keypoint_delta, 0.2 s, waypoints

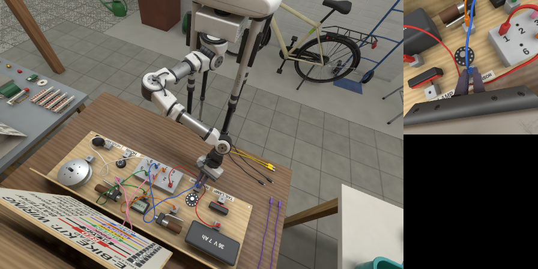R 58 796 273, -37 82 -45, -78 0 63, 11. Base. Camera 1658, 7 83 56, 100 -9 0

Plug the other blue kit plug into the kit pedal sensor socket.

R499508499493502509510502495 B500500500
